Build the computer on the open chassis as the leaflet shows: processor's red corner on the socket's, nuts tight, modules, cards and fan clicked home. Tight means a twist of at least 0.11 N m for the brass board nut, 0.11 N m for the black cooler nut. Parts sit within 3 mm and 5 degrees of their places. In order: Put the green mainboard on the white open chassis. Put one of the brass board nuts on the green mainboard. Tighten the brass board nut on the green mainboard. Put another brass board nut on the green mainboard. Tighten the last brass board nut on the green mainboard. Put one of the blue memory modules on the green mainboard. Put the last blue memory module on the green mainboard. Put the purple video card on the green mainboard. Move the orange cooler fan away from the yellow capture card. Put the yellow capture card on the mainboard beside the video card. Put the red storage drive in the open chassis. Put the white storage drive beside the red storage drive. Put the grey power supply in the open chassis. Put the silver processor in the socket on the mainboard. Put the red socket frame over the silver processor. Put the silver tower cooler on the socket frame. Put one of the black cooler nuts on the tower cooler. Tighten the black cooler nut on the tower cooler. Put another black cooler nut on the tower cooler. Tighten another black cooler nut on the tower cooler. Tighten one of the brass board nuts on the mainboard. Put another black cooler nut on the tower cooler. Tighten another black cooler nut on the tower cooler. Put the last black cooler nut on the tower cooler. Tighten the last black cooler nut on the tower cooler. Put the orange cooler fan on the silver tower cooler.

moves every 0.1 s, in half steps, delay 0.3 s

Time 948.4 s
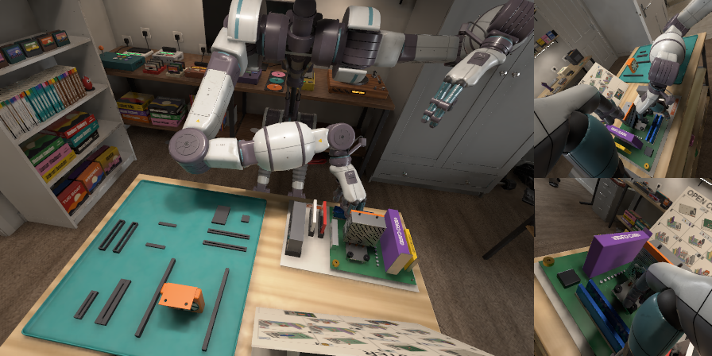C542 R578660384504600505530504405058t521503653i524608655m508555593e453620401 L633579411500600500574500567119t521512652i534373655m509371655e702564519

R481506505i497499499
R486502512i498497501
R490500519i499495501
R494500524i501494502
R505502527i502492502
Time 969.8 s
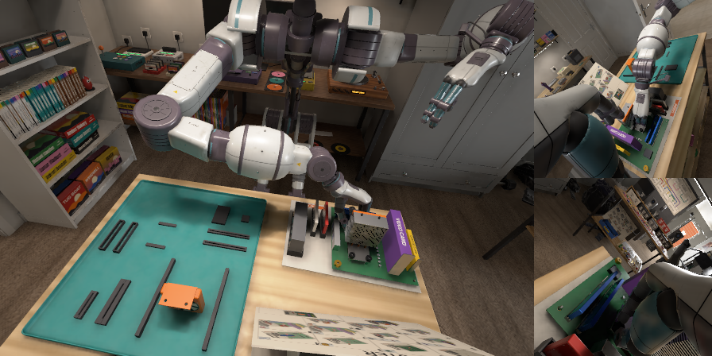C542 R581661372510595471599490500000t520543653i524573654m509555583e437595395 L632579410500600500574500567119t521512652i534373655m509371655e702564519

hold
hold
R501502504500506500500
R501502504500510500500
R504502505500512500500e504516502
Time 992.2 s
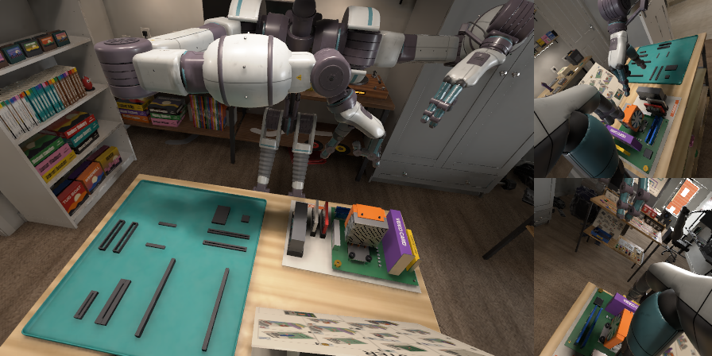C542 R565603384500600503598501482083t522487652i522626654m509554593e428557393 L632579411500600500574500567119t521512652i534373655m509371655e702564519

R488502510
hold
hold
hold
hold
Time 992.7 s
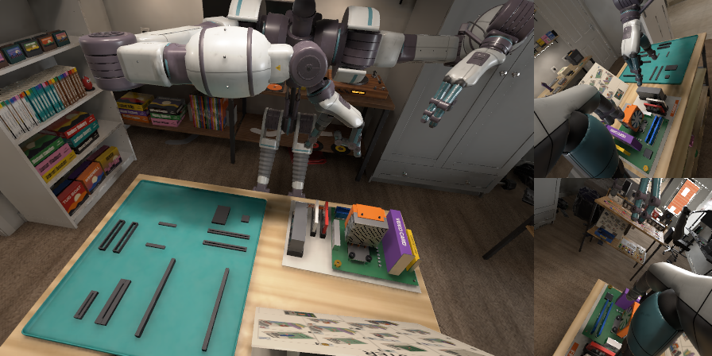C542 R556603391499600504598501482083t522487652i522626654m509554593e417556399 L632579411500600500574500567119t521512652i534373655m509371655e702564519

hold
hold
hold
R500500500
hold
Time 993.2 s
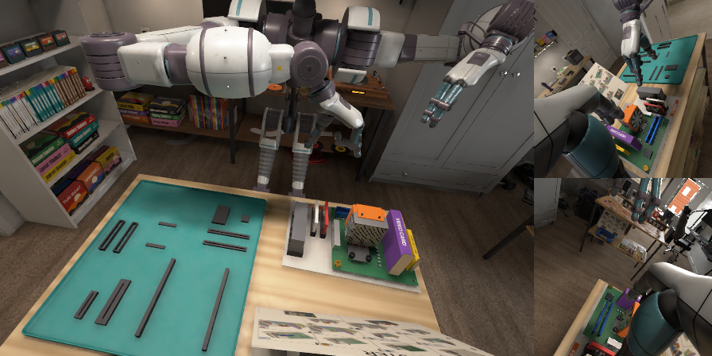C542 R557603391499600504598502482083t522487652i522626654m509554593e418556399 L632579411500600500574500567119t521512652i534373655m509371655e702564519

hold
hold
hold
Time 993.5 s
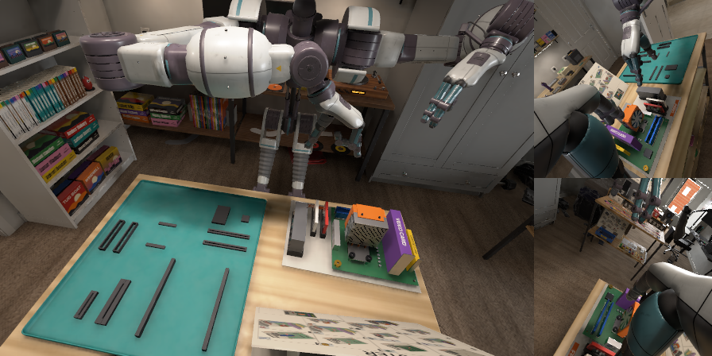C542 R557603391499600504598502482083t522487652i522626654m509554593e418556399 L632579410500600500574500567119t521512652i534373655m509371655e702564519

hold
hold
hold
hold
hold
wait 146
done
